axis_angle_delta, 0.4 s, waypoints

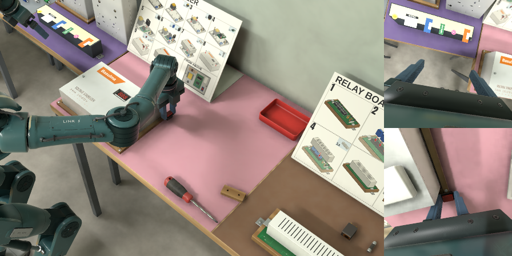R 571 -294 29, 0 -1 -100, 100 -6 0, 29. L 447 219 183, 43 -1 -90, 0 -100 1, 110. Base. Camera -177 -1083 1214, 48 44 -76, 67 -74 0

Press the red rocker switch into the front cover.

right position: -0.8 0.4 8.4; rotation: 0.45 -0.39 -0.80 0.1; gripper: 0.0
left position: 0.0 0.0 0.0
base: 0.0 0.0 0.0
